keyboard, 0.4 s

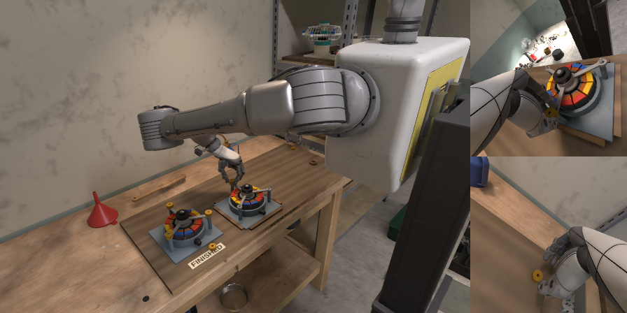R 284 639 1348, -1 100 0, -67 -1 74, 38, tips 14 23 134, 26 78 135, 7 78 136, -11 43 71. L -40 605 937, 0 100 1, -100 0 9, 16, tips 16 -34 134, 26 -66 136, 6 -67 135, -11 -46 60. Base. Camera 709, -2 47 88, 100 4 0

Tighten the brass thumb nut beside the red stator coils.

L> d1 e44 x14
